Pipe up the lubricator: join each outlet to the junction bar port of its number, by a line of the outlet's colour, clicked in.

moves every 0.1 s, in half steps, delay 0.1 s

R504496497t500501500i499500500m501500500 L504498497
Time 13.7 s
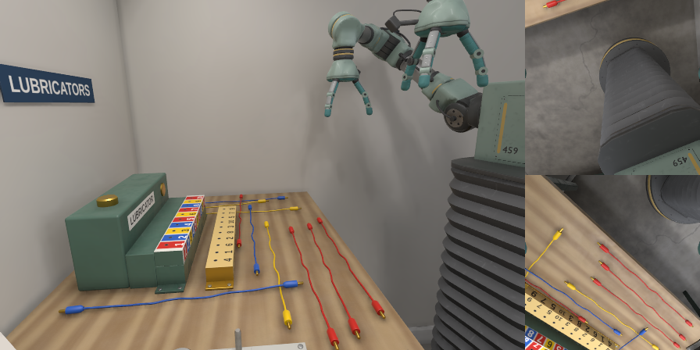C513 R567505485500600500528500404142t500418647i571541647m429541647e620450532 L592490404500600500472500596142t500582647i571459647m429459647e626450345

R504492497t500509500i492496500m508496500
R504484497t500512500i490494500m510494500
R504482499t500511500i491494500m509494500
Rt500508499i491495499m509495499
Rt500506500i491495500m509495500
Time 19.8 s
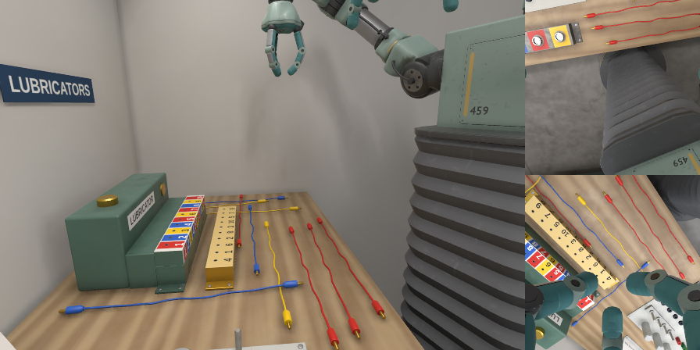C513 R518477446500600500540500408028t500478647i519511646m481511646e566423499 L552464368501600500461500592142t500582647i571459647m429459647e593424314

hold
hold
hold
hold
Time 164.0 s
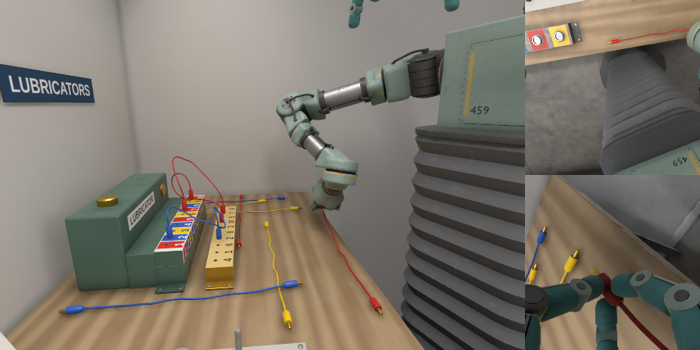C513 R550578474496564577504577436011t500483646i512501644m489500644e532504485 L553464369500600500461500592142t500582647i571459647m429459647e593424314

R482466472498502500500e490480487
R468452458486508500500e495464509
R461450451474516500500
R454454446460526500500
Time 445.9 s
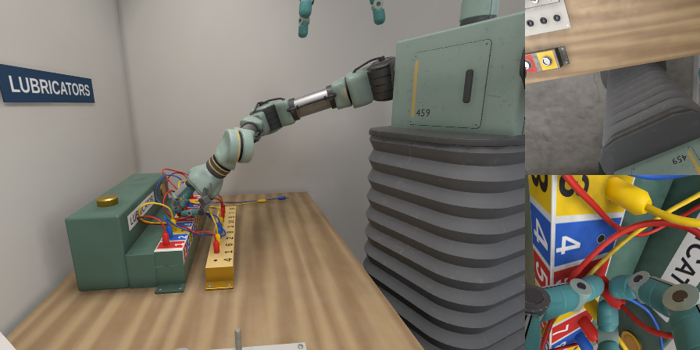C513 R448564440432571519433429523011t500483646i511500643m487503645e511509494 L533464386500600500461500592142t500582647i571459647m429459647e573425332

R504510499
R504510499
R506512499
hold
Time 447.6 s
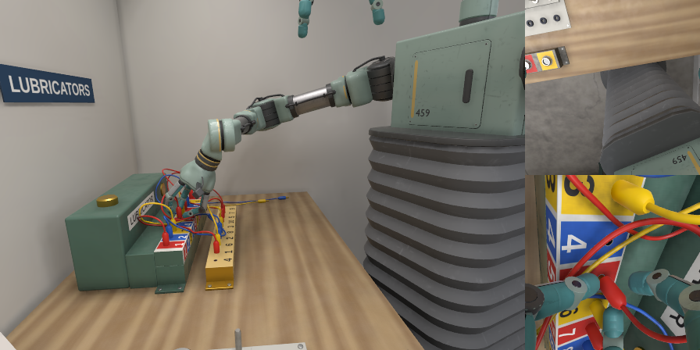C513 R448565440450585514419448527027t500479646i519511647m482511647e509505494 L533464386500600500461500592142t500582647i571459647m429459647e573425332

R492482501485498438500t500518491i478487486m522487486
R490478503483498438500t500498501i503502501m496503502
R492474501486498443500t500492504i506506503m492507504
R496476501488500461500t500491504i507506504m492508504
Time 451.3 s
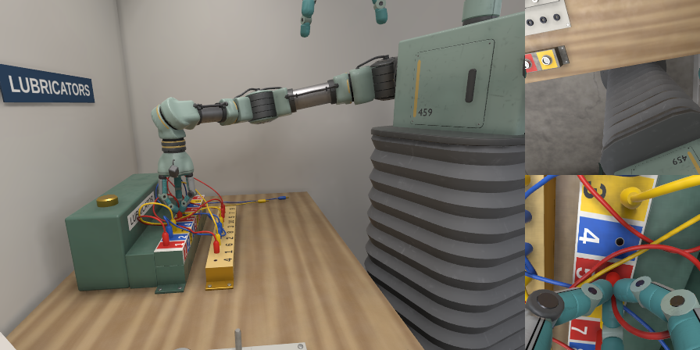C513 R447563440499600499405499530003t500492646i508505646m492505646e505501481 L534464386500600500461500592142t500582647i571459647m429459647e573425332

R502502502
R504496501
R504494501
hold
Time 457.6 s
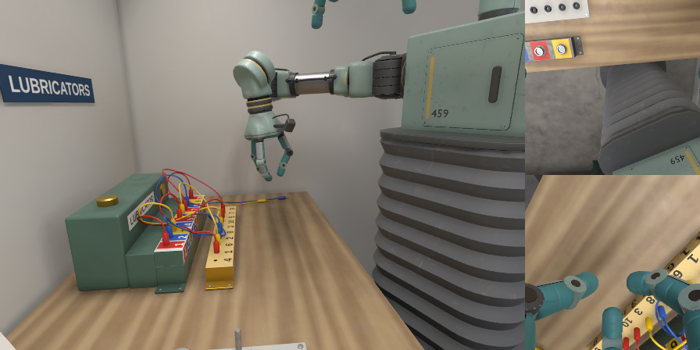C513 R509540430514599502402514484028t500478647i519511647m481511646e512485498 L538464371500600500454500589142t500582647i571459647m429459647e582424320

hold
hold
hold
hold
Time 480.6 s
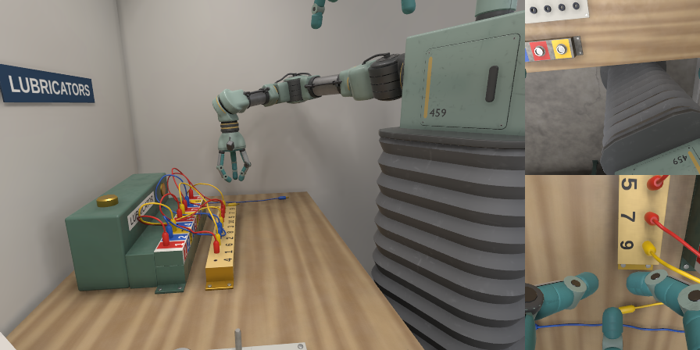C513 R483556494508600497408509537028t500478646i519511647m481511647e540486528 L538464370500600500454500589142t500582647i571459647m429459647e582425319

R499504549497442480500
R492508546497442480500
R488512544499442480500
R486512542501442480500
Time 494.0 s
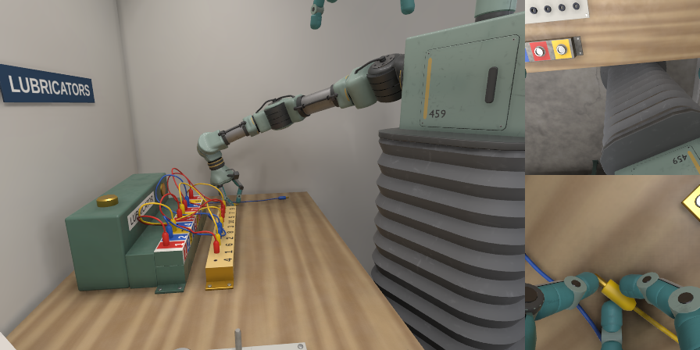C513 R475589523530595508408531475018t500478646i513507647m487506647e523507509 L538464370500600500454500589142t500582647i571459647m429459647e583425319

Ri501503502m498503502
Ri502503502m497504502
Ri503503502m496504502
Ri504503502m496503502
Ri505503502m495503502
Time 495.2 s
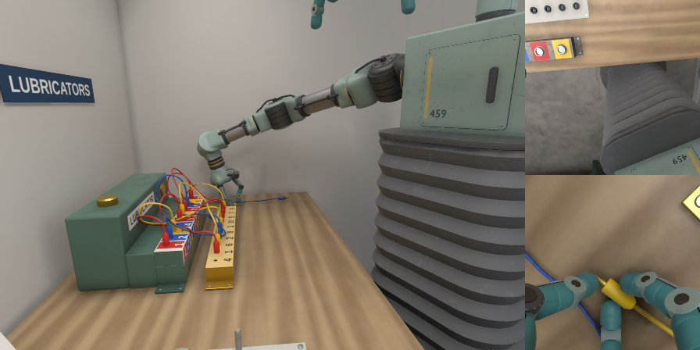C513 R475588523530595508408531475020t500478646i515507649m485507649e523506509 L538464370500600500454500589142t500582647i571459647m429459647e582425319

R504490497
R504488497i504503502
Ri498500501m499502501
Ri496498500
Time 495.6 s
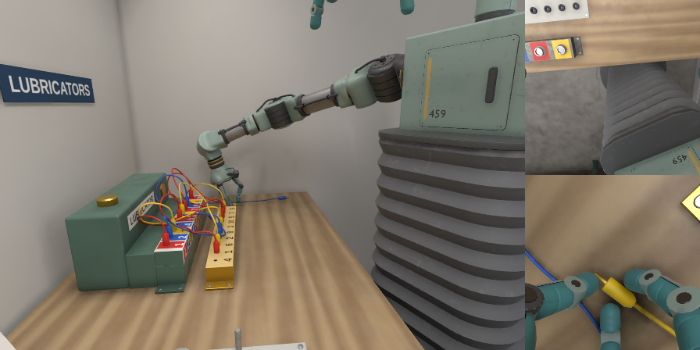C513 R475587523531595508408532475028t500478646i519510651m479510651e523506510 L538464370500600500454500589142t500582647i571459647m429459647e583425319

Rm501499500
hold
hold
hold
hold
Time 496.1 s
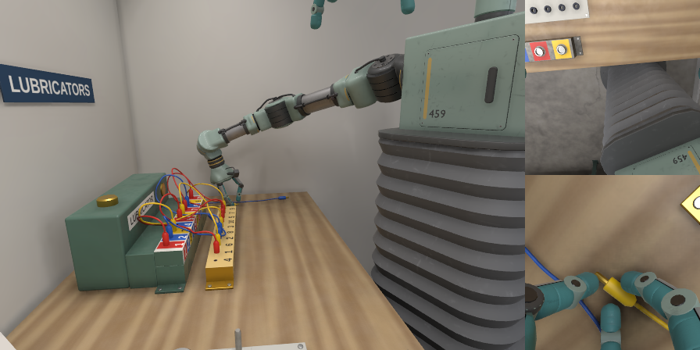C513 R475587523531595508408532475024t500479646i515508651m480509651e523505510 L538464370500600500454500589142t500582647i571459647m429459647e583425319

R512496498500498500500
R520496499500496500500e508488511
R531496502500492500500
R539496502500488502500
R547496501500482502500
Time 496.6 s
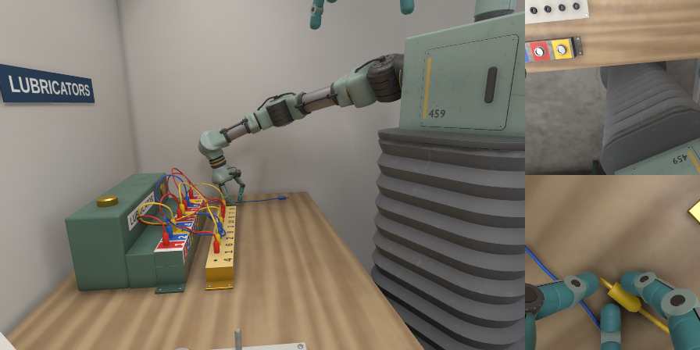C513 R478587524530595509409532473024t500479646i515508651m480509651e526502515 L538464370500600500454500589142t500582647i571459647m429459647e583425319

R553496502500478500500
R557496504498476500500
R559496504498474500500
R563496503498472500500
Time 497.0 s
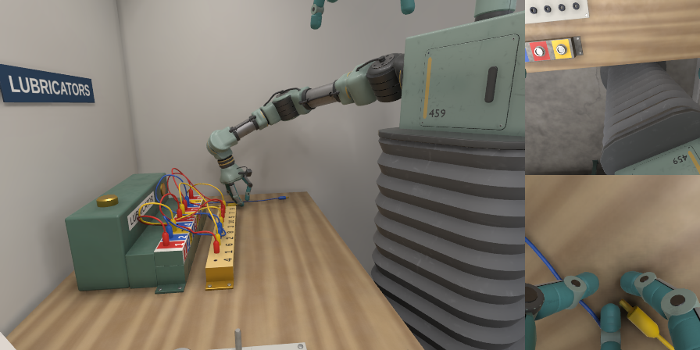C513 R485587524529595512413531463024t500479646i515508651m480509651e531499520 L538464370500600500454500589142t500582647i571459647m429459647e583425319

R563496501500472500500
R561496501500474500500
R555498502500478500500
R543502502500484498500
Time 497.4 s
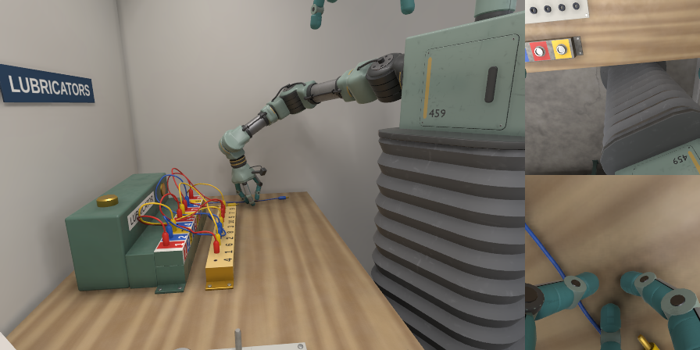C513 R496587524526595517420531448024t500479646i515508651m480509651e540492528 L538464370500600500454500589142t500582647i571459647m429459647e582425319

R531504502500490498500
hold
hold
R504500499
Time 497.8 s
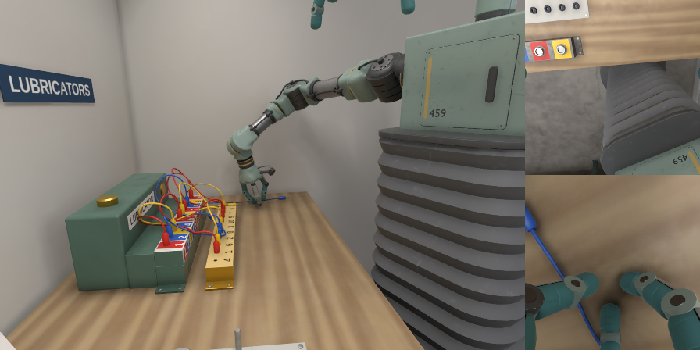C513 R501588525525595519424531443024t500479646i515508651m480509651e541490529 L538464370500600500454500589142t500582647i571459647m429459647e582425319

hold
R504500499
R504498499t500502500i501502496m504501495
R504490499t500501500i503503496m502502494
R500476498
R490462497500506500500t500499500i503502499m498501499
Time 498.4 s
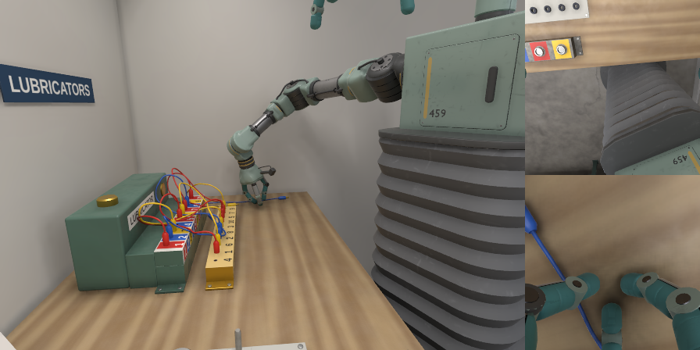C513 R501588525526595518424531443022t500480646i515509648m484509647e541490529 L538464370500600500454500589142t500582647i571459647m429459647e582425319

R477458497500510500500
R457468496502520498500m499500501
R439480495504528497500
R424492493503534495500
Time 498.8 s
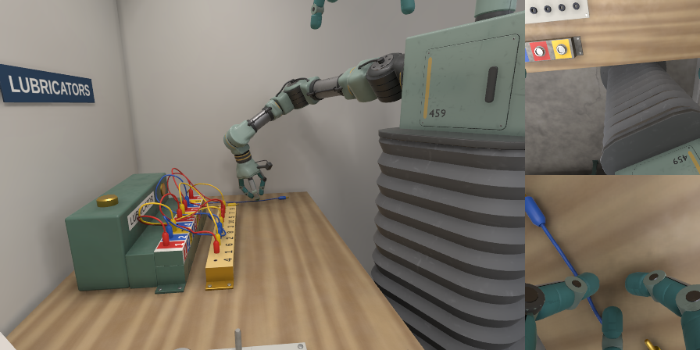C513 R496582525527595517420532449026t500479646i518510647m482510646e539492527 L538464370500600500454500589142t500582647i571459647m429459647e582425319

R420496493503536495500
R422500493503534495500
R428504494504530497500
R445516494502522498500
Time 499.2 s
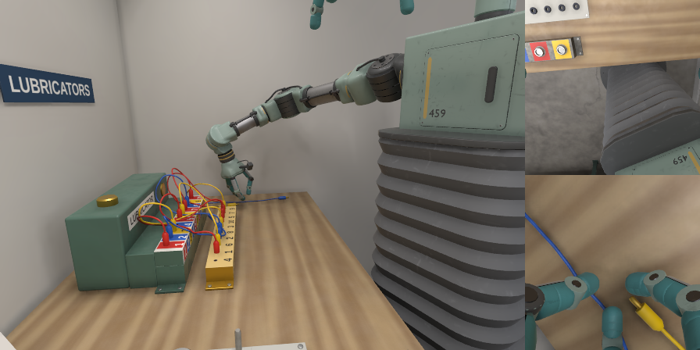C513 R484582524533594512413535464026t500479646i518510647m482510646e530499520 L538464370500600500454500589142t500582647i571459647m429459647e582425319

R463528495502514500500
R483532496
R496526499
R504514501
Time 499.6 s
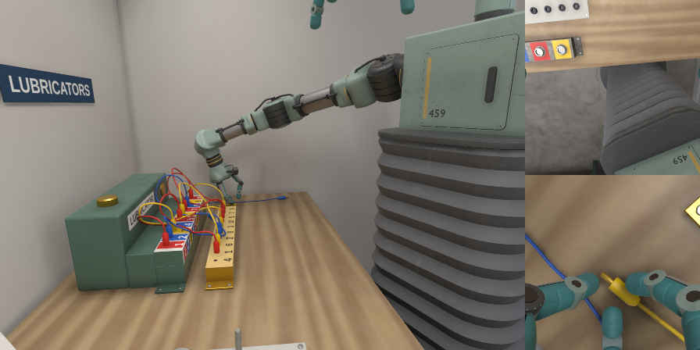C513 R476586523535593509411536474026t500479646i518510647m482510646e521506507 L538464370500600500454500589142t500582647i571459647m429459647e583425319

R504504499
hold
hold
hold
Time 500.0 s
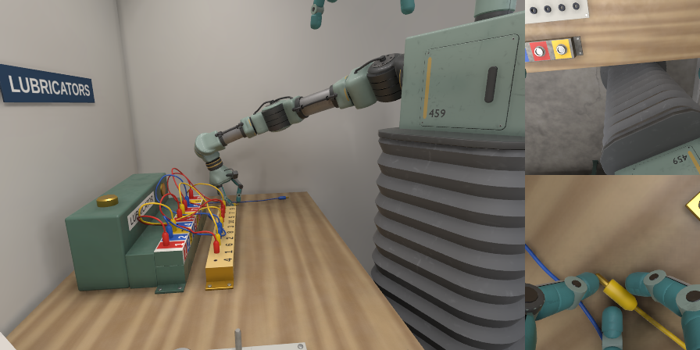C513 R475588523535593510410536474026t500479646i518510647m482510646e520508506 L538464370500600500454500589142t500582647i571459647m429459647e583425319

hold
hold
R506494497
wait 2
R506496499
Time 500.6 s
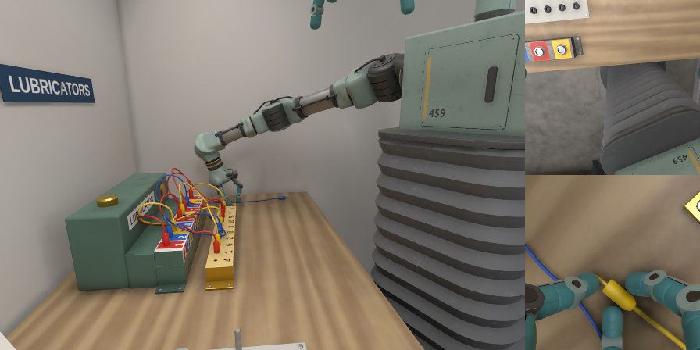C513 R475588523535593510410536474026t500479646i518510647m482510646e521508506 L538464370500600500454500589142t500582647i571459647m429459647e583425319

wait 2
Ri486492496m514492496
Ri481489489m519489489
Ri482489489m518490489
Ri481491487m519491487
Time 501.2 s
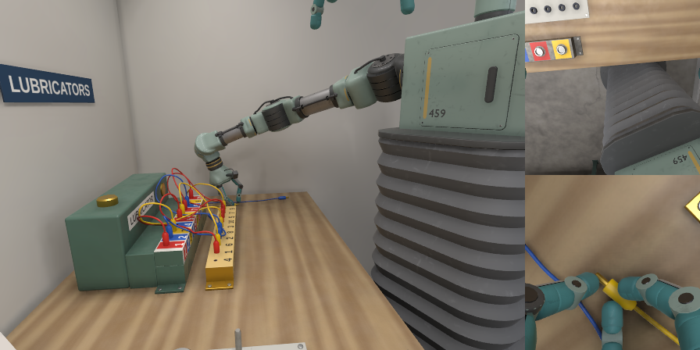C513 R475588523535593510410536474014t500479646i511505645m489505644e521508506 L538464370500600500454500589142t500582647i571459647m429459647e583425319

Ri481495488m519495488
Ri481497489m519497489
Ri481498489
hold
hold
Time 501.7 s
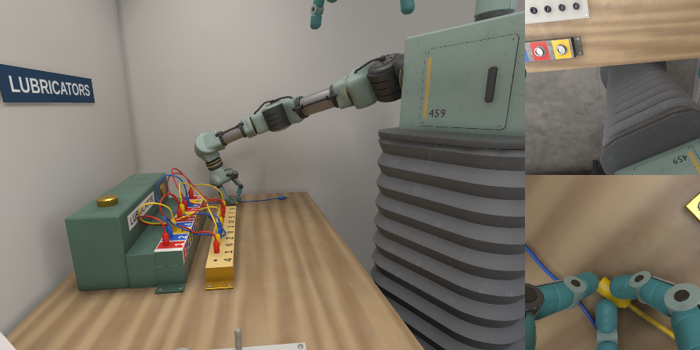C513 R475588523535593510410536474013t500478647i511500643m489501642e521508506 L538464370500600500454500589142t500582647i571459647m429459647e583425319

R512492498500498500500
R522490499500494500500
R536488501500488500500
R546488499500484500500
R557490500500478500500
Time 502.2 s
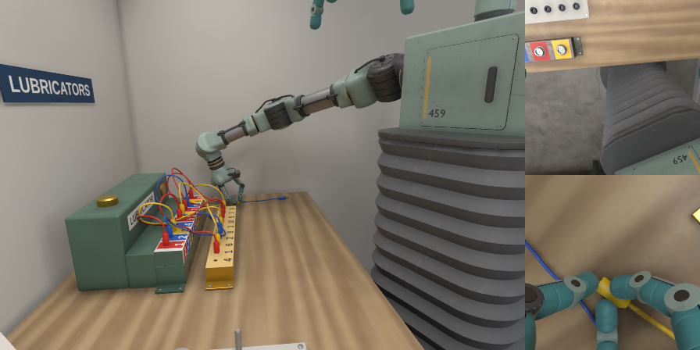C513 R478587523535593511411536472013t500478647i511500643m489501642e523506510 L538464370500600500454500589142t500582647i571459647m429459647e583425319

R564492499498474500500
R569496500498470500500
R571496500498470500500
R566498498500472500500
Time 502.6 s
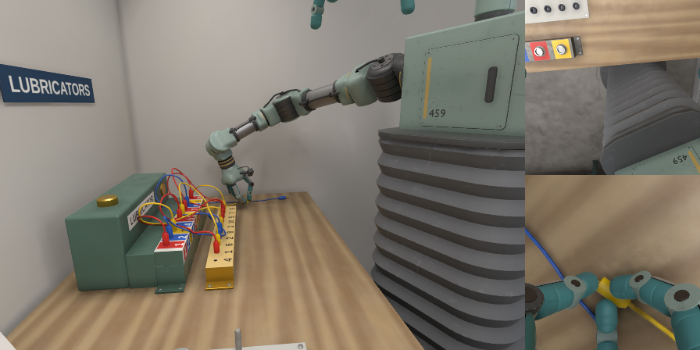C513 R487587523532593516416536459013t500478647i511500643m489501642e532500520 L538464370500600500454500589142t500582647i571459647m429459647e583425319

R561502499500478500500
R546506499500484500500
R533506501500490498500
R518502499
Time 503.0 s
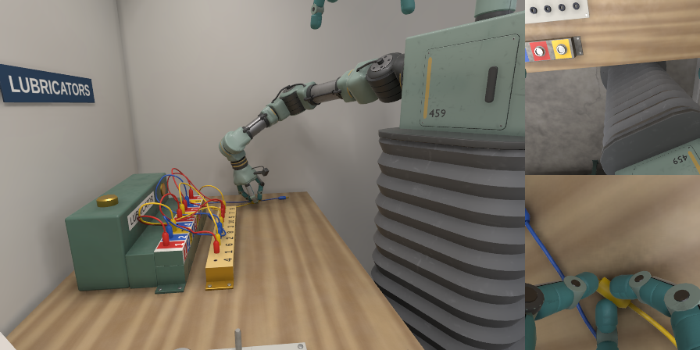C513 R497587523530593520423536448013t500478647i511500643m489501642e538494526 L538464370500600500454500589142t500582647i571459647m429459647e582425319

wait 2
R504498499
hold
Ri485498492m513496492
R502494500i495499498m505499498
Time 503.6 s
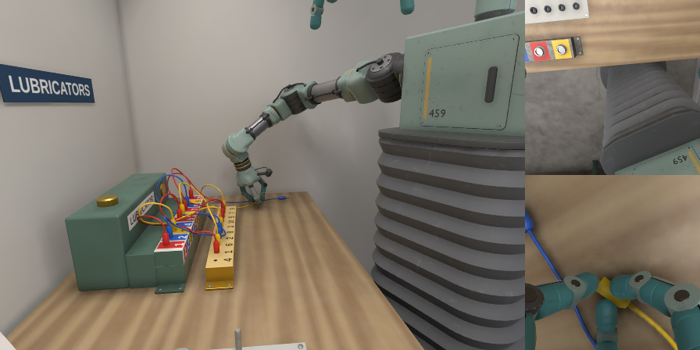C513 R499588523530593521424537446013t500478647i511500643m489501642e539494527 L538464370500600500454500589142t500582647i571459647m429459647e582425319

Rt500499500i501500500m499500500
Rt500498500i502501500m498501500
hold
R502494500t500501500i505505501m496504501
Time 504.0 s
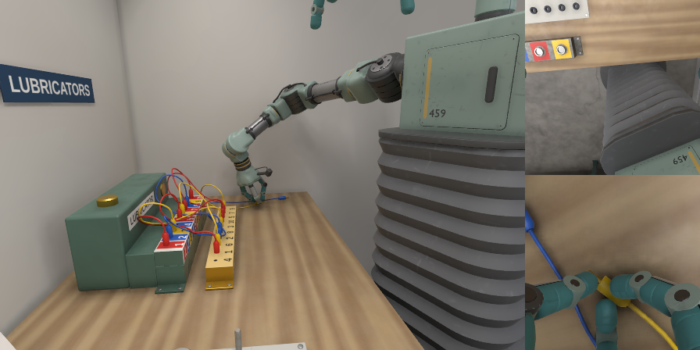C513 R499588523530593521424537446015t500477647i512500643m488501642e539494527 L538464370500600500454500589142t500582647i571459647m429459647e582425319

Ri505507503m495507503
R504494499i505508503m496507503
Rm497506503
Ri502504502m498504502
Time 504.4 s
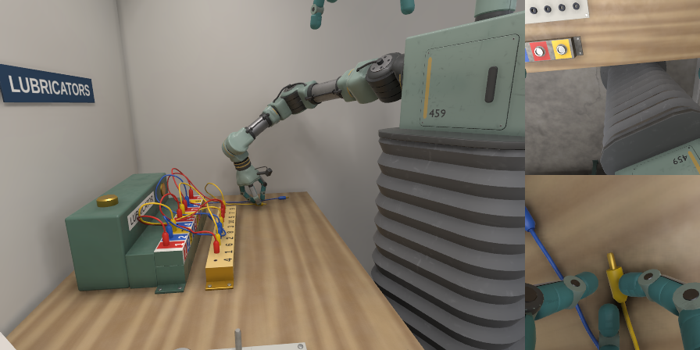C513 R499588523530593521424537446022t500478647i516507645m483507645e539494527 L538464370500600500454500589142t500582647i571459647m429459647e582425319

R502496500
hold
Rm499501500
R504494497
R504488497
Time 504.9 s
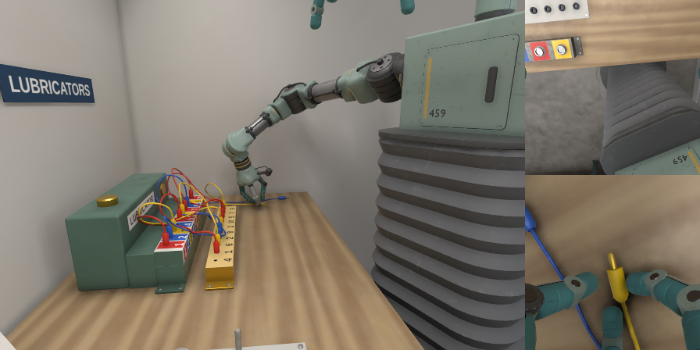C513 R499588523530593521424537446027t500478647i519511647m481511647e539494527 L538464370500600500454500589142t500582647i571459647m429459647e582425319

R504482499502504500500
R502478500507514491500
R500480500512526482500
R500484498516538473500
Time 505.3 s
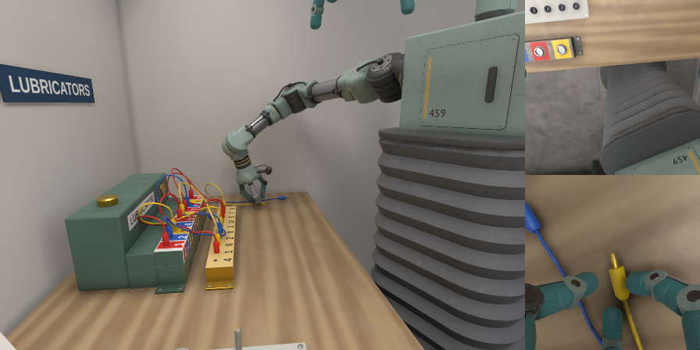C513 R500585524533592521423539450028t500478647i519511647m481511647e538494526 L538464370500600500454500589142t500582647i571459647m429459647e582425319

R500488498517544467500
R500488498517548463500
R502486498515546463500
R502484498512540468500
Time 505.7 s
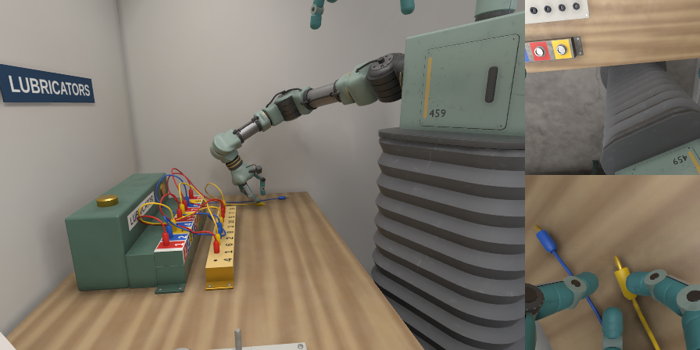C513 R499583523555582517423558474028t500478647i519511647m481511647e528503517 L538464370500600500454500589142t500582647i571459647m429459647e582425319

R504486499508530475500
hold
hold
hold
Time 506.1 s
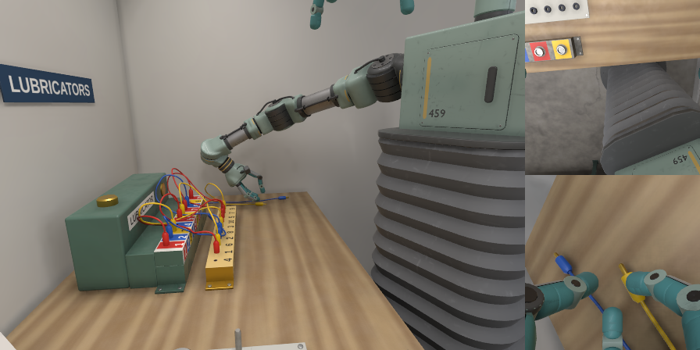C513 R500581523568573510428569489028t500478647i519511647m481511647e523508509 L538464370500600500454500589142t500582647i571459647m429459647e583425319

R506496499500500500500
hold
hold
R502508498i499499500
R500520498500502500500t500506498i492495496m507496497
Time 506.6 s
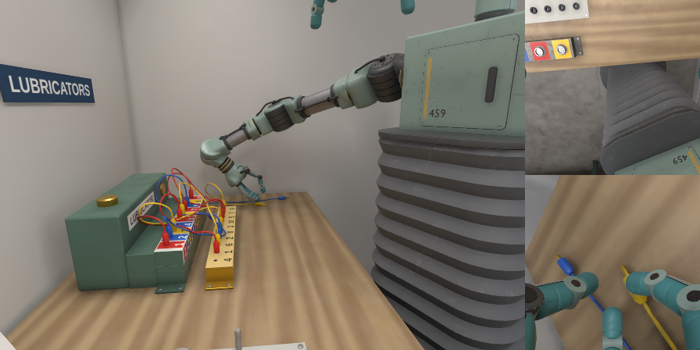C513 R500581523569572510429569489028t500478647i519511647m481511647e523508509 L538464370500600500454500589142t500582647i571459647m429459647e583425319

R502532498t500502500i498499500m502499500
R506532497t500507497i491495496m508495496
R508528499t500499501i503502502m499501502
R508520499i503502501
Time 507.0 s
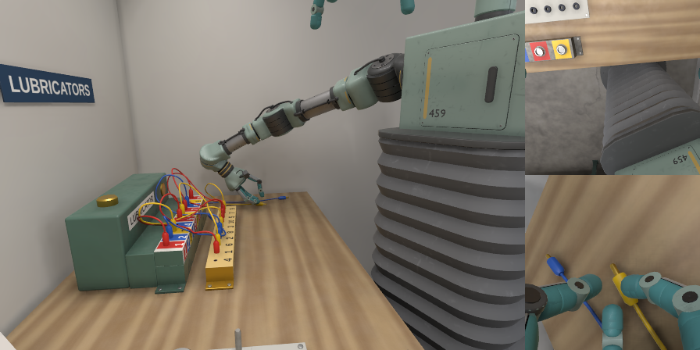C513 R500587523569572509429570490015t500483645i512507645m486508644e521513504 L538464370500600500454500589142t500582647i571459647m429459647e583425319

hold
hold
Ri502502501m498502501
Rm498503501
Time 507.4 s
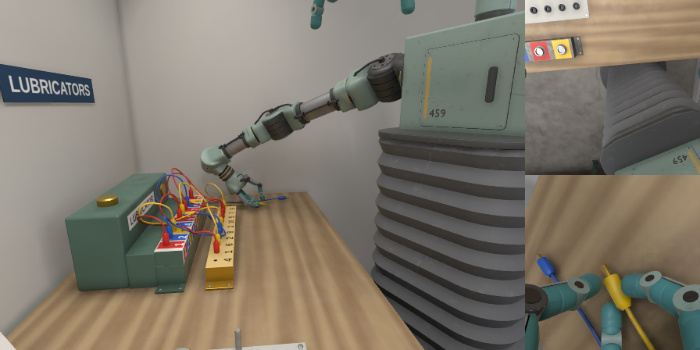C513 R500589523569572509429569490020t500481647i515508646m485507646e521514503 L538464370500600500454500589142t500582647i571459647m429459647e583425319

Ri503503502m497503501
Rt500502500i490495500m510496500
Ri483491492m518491491
Rm516492491
Ri486497491m514496491
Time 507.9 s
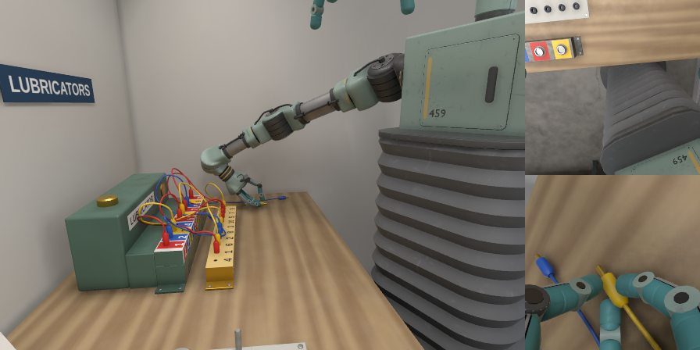C513 R500589523569572509429569490012t500483647i513502645m488502645e521514503 L538464370500600500454500589142t500582647i571459647m429459647e582425319

Ri486501494m512500494
Ri487502494
Ri487501494
Ri487500494m513499494
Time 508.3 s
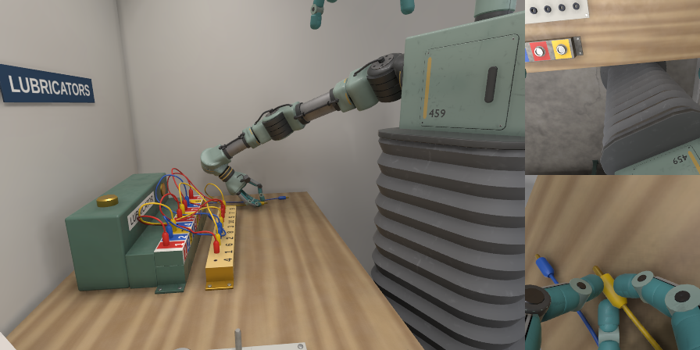C513 R500589523569572509429569490012t500483647i513503645m488503645e521514503 L538464370500600500454500589142t500582647i571459647m429459647e583425319

Ri486499494
hold
hold
Ri481493488m518493488
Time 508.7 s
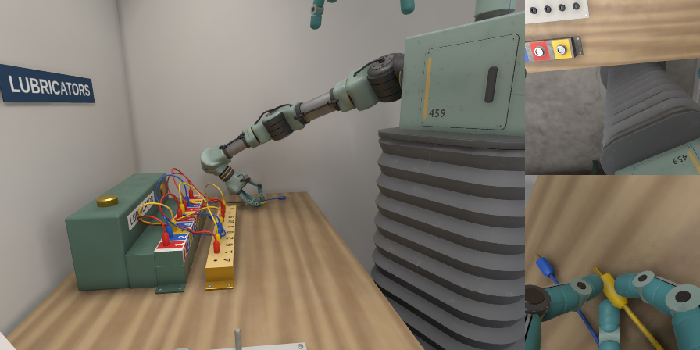C513 R500589523569572509429569490013t500483647i513503645m488504645e521514503 L538464370500600500454500589142t500582647i571459647m429459647e583425319

R506496497i480493488m519492488
hold
Ri481497490m518496490
Rt500502499
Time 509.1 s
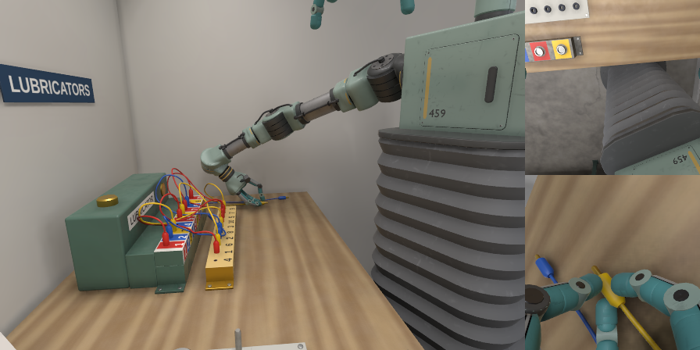C513 R500589523569572509429569490012t500482647i513500644m489501643e521514503 L538464370500600500454500589142t500582647i571459647m429459647e583425319

Rt500503499
Rt500504498
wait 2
R504488499
R504478499
R504464499
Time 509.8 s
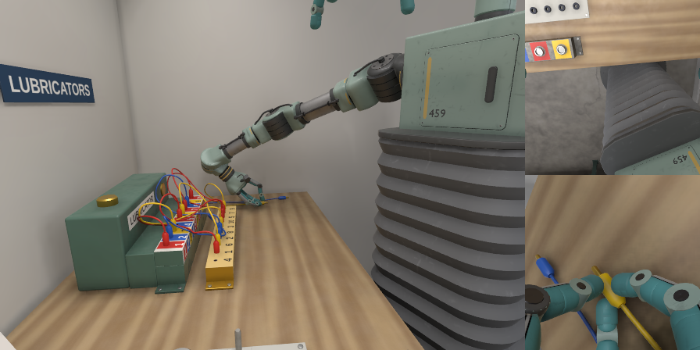C513 R500588523569572509429569490011t500483646i513500644m489501643e521513504 L538464370500600500454500589142t500582647i571459647m429459647e583425319

R506452497
R506444497e504460526
R506444497e499460520
R504458497e497474508
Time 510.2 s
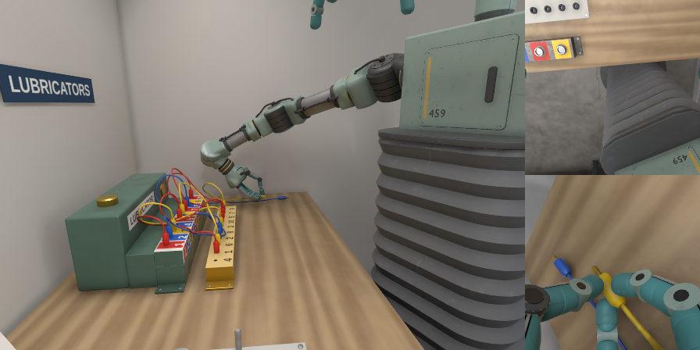C513 R500580523569572510429569490011t500483646i513500644m489501643e523507510 L538464370500600500454500589142t500582647i571459647m429459647e583425319

hold
hold
R504496499
hold
